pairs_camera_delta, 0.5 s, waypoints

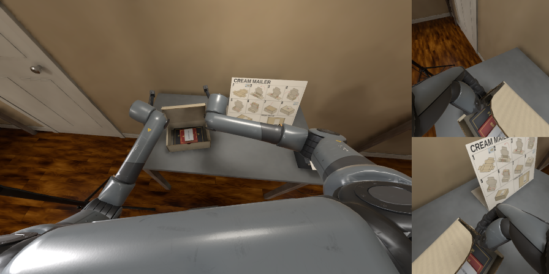R 11 -112 734, -56 21 80, 79 -15 60, 5, tips 17 35 124, 24 56 124, 6 57 125, -13 49 121. L -228 -84 718, 48 10 87, 88 -3 -48, 4, tips 17 -33 124, 24 -53 125, 6 -55 125, -13 -48 121. Base. Head -6 58. Camera 1525, 0 -53 -85

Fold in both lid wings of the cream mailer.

R: position x=-3 y=+33 z=+11 rotation rx=+12.6 ry=-3.4 rz=+1.5 grip=-5 thumb thumb_x=+2 thumb_y=+16 thumb_z=-5 index index_x=+0 index_y=-7 index_z=-2 middle middle_x=+0 middle_y=-7 middle_z=-3 ring ring_x=-1 ring_y=+1 ring_z=+0 | L: position x=+9 y=+31 z=+13 rotation rx=+13.3 ry=+0.7 rz=+0.5 grip=-4 thumb thumb_x=+3 thumb_y=-17 thumb_z=-5 index index_x=-1 index_y=+10 index_z=-3 middle middle_x=+0 middle_y=+5 middle_z=-2 ring ring_x=+0 ring_y=+0 ring_z=+0 | base forward=+0 left=+0 turn_left=+0.0
